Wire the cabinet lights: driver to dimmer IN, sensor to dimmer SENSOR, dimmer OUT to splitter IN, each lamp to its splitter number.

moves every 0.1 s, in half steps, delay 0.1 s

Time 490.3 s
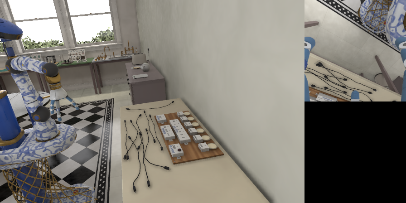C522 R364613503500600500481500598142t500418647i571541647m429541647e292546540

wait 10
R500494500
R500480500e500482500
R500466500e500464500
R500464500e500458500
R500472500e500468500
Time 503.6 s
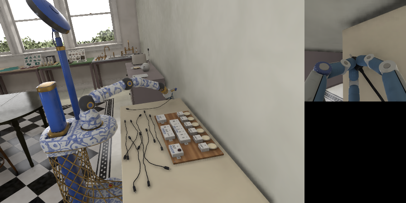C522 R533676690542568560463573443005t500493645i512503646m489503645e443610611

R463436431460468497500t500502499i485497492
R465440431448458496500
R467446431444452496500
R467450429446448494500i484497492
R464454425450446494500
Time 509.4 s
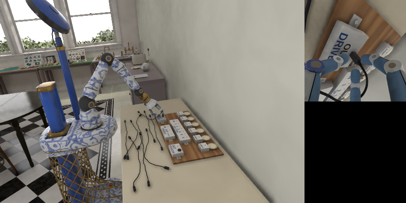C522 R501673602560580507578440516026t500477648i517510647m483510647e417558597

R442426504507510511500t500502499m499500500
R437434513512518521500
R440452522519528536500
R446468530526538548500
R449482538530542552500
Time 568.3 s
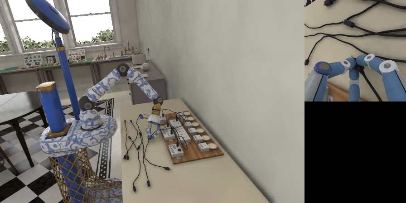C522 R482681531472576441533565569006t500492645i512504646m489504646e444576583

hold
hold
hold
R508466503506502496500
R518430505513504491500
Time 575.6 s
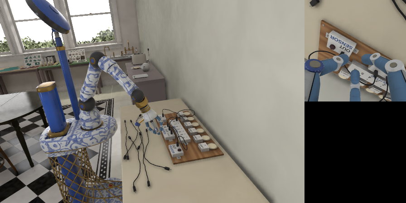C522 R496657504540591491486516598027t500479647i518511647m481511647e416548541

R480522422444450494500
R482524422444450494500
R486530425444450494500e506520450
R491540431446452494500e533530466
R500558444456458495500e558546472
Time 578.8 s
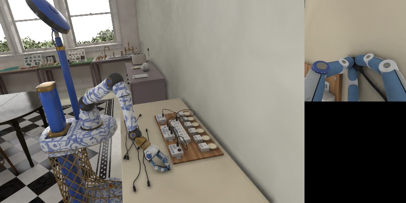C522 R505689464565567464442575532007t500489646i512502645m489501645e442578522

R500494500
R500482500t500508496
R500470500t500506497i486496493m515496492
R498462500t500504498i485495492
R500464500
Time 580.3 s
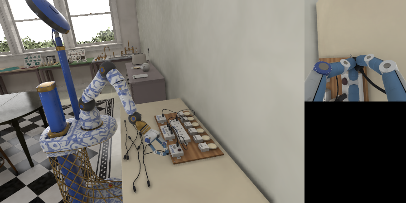C522 R506667475562570465447571546005t500492644i512503645m489502646e432562530

R511426587553552492500
R513436589555554492500i485497492
R515444591555552492500
R517450596555552492500
R519458600555554494500i484497492
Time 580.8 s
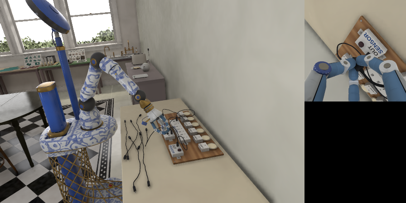C522 R508650498553581473485540590005t500492644i512503645m489503646e418549539

R520466604555554494500m516497491
R522472604555554492500t500501499
R522474604555552492500
R520478604555552492500
R522476604555552492500t500501500
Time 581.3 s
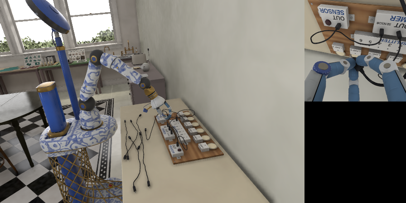C522 R513642526549587490533492594005t500492644i512503645m489503645e415546548

R522476604555552492500i484498492m517498491
R524480602553552492500e500500530
R533488597553552492500i483498492
R552504584553552492500
R567526565551548492500
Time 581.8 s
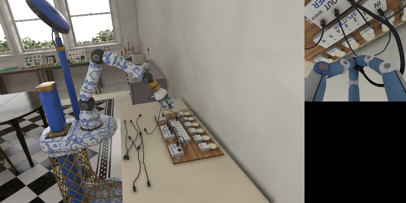C522 R520637553554584507569451553005t500492644i512504646m489503645e415546555

R561570541539536493500i483497491
R543608517524524496500
R522620502
R508612499
R502590498500500498500
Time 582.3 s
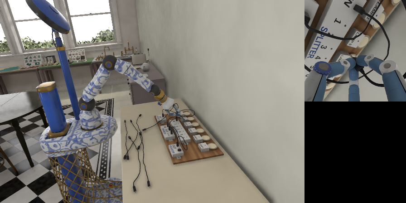C522 R532660561559579514577439521005t500492644i512504646m489503646e431556552

R500566496m518498491
R498538498
Rt500506497i486495493m514495493
hold
hold
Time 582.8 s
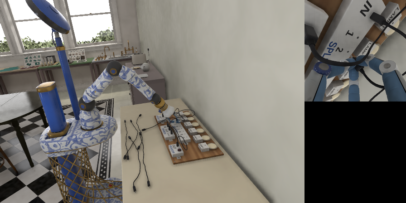C522 R532671561560579514576439520005t500493644i512504646m489503646e439564544

R502510498
R504518496502500500500t500505497
R506518496
R504512496
R502512500
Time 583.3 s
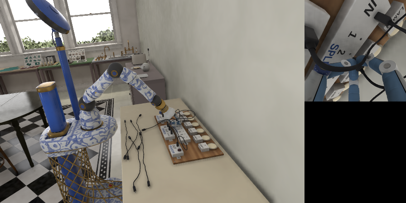C522 R533674561560579514576438520004t500494644i512504646m489503646e440566541

R502512500
R502510498
hold
hold
hold
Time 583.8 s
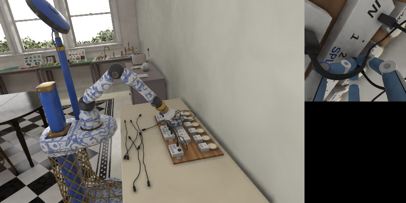C522 R533676561560579515576438520004t500494643i512504646m489503646e441568540

R498508500t500506497i484493491m517494491
R496512500t500507497i482492490m518493490
R498514500t500507496m518493489
R500516500
R500518500m518492489
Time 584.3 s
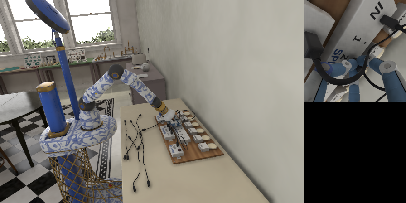C522 R533677561560578515576438520003t500495643i512505646m489504646e442569539

R500518500
hold
Rt500504498
hold
R502510498
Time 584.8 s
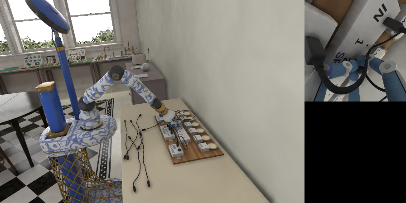C522 R533679561560578515576438520001t500498641i512505646m489503646e442570538

Rm518493490
R502504498t500499500i487495493m513496493
R502500498t500490503i497500498m502502498
R502498500500500500500t500485505i504505501m495506501
R500498500t500485505i504505501m494507501
R498494498t500488504i504506501m495507502
R494490498t500488504i502503500m497503501
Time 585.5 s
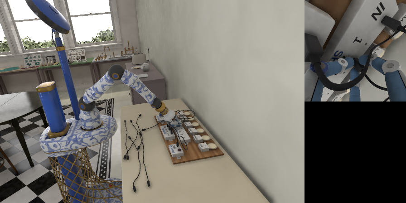C522 R533678561560578515576438520015t500488644i515508647m485508646e442569538

R492480497t500489504i501501500m499500500
R486466497t500488503i502500500m498500500
R472446494t500494501i502500500
R461428489500500502500t500501499
R455422491497498514500t500505499
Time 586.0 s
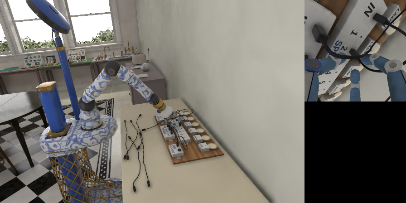C522 R528668559560578514576438520029t500474648i518510647m482510647e436563540

R456420495492496529500t500504499
R458426501487496545500
R454436502481496559500
R437454511477494564500
R422472526475492564500
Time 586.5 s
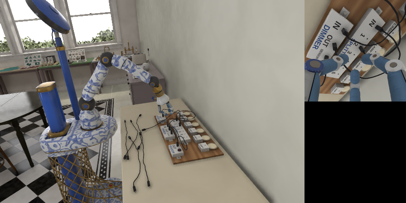C522 R515651559528596508591471528027t500478647i519510647m481510647e426553561

R414506546478492558500
R416538556480490557500
R426556555478490556500
R440560546476492558500
R455560535475494562500
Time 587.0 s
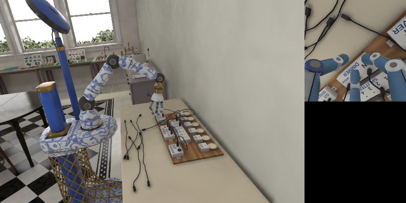C522 R492657570477597488589526536027t500478647i519510647m481510647e432559574

R466560526475494564500
R469566518475496560500
R469570510478496550500
R474568502488498531500
R480556498497500512500
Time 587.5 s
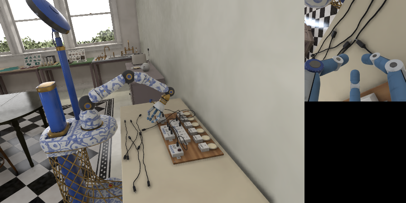C522 R482673574435569468562573529027t500478647i519510647m481510647e452589584

R488532497
hold
hold
hold
hold
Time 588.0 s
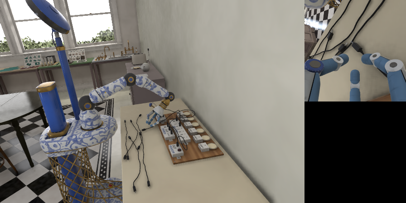C522 R480679574433567468560574529027t500478647i519510647m481510647e454595585

R479506492
R457516487e485472511
R451522486
R459524489
R473524492
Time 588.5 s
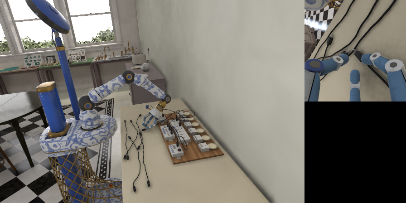C522 R472683572433567468560574529027t500478647i519510647m481510647e451590586

R484522495t500503500i497499500m503499500
R494520498t500506500i495498500m505498500
R498516500m505497500
R500514500t500506500i496498500m505497500
R500514498t500506500i496499501m505499500
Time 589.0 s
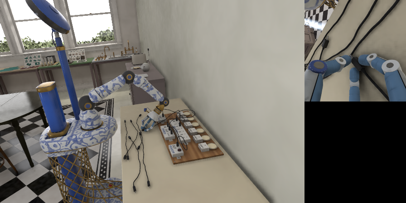C522 R469688571433567468561574529015t500484647i514506646m486506646e451591587

R498512498t500506500i496501501m505500501
Ri500505501m500505501
Rt500505497i494503498m506502498
Rt500509495i489500496m511499495
Rt500511493i486497493m515497492
Rm514497493
Ri487498494
R500504500t500510495
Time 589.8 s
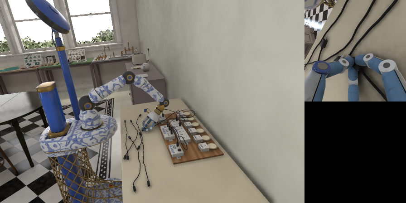C522 R469689571433567468560574529007t500489646i512501645m489501645e452592587

R500494500
R500482500
R500468500t500507497i486497493m514496493
R500462500500502500500t500504498i485496492m515495492
R500464500
R500470500
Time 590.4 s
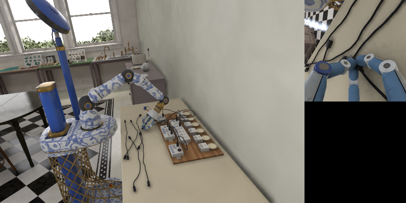C522 R469683571433567469561574529005t500493644i512503645m489503646e450588586

R500482500m515496491
hold
hold
Rm515496492
R502496502t500503499i485497492
